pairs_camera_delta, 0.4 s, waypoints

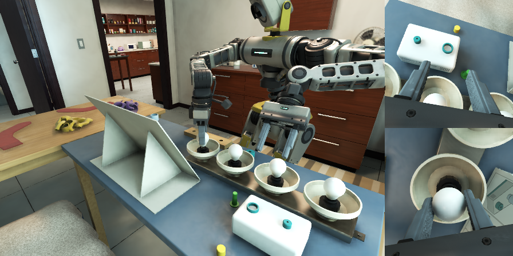R 38 35 761, 4 92 40, -17 40 -90, 43. L 202 54 536, -41 89 -20, -78 -22 58, 53. Base. Camera 450, -4 -92 -40

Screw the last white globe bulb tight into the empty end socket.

R: position x=-1 y=+0 z=+1 rotation rx=+2.5 ry=+47.7 rz=+20.6 grip=-5 | L: position x=+0 y=+0 z=+0
